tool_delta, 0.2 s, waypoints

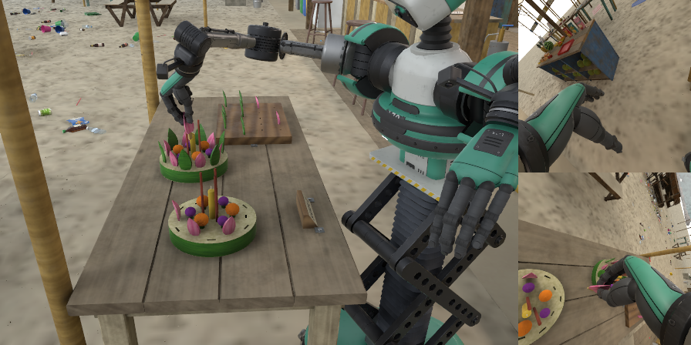R -183 377 1044, 28 95 13, -83 17 53, 2, tips 15 38 124, 23 54 125, 6 55 125, -10 41 59, -22 40 53. L 272 330 502, 1 100 0, 71 0 70, 96, tips 15 12 123, 21 -106 124, 4 -106 125, -13 -107 122, -28 -104 102. Base. Camera 612, 0 45 89, 100 0 0

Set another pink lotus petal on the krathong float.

R529492549509506534498t501506498i499495498m500498499r500500501l500500500 L500500500 B500500500
